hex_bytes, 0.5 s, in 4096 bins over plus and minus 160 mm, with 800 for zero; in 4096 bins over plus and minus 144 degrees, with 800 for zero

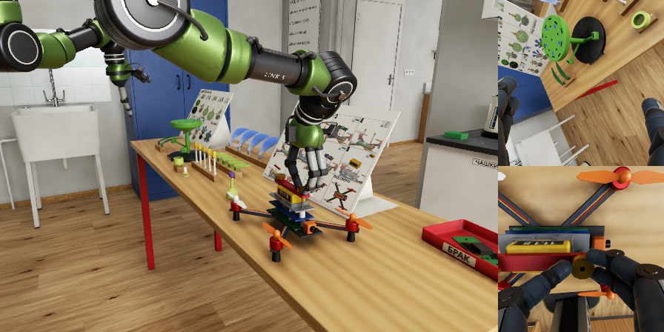R 117 241 688, 2 100 -2, 50 -3 -87, 17, tips 0 -18 144, 12 14 145, -12 18 146. L -389 83 1196, 21 70 68, -21 72 -66, 126, tips 0 75 145, 12 -74 147, -12 -74 147. Base. Camera 1148, 0 27 96, 100 1 0

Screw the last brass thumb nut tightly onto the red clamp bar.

8038017FA800800800B8680078F81080087A81480083E8078048017FB800800800000800800800800800800800800800800800800
